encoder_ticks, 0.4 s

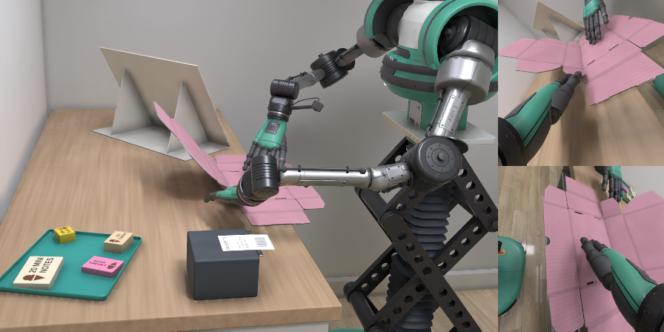R joints 36 49 -60 118 51 -63 1, 366 -86 868, -8 -14 -99, 52 84 -16, 30, tips 56 104 74, 27 144 97, 5 153 102, -17 144 98, -39 121 88. L joints 26 33 -11 71 82 -81 -80, 497 265 855, 6 -18 -98, -26 95 -19, 30, tips 56 -104 75, 26 -144 97, 5 -153 102, -18 -145 97, -40 -122 85. Torso joints 335. Base. Camera 652 1472 1403, -13 -94 -31, -99 12 5
2456,2603,1364,3390,2633,1326,2058,30,56,104,74,27,144,97,5,153,102,-17,144,98,-39,121,88,2340,2429,1923,2858,2981,1130,1140,30,56,-104,75,26,-144,97,5,-153,102,-18,-145,97,-40,-122,85,335,0,0,2048

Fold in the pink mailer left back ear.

2470,2584,1348,3365,2638,1277,2059,15,56,104,74,27,144,97,5,127,122,-16,144,99,-40,123,85,2205,2526,1905,3247,2822,1174,1578,29,55,-104,75,27,-143,97,4,-153,102,-18,-145,97,-40,-122,85,334,0,0,2048
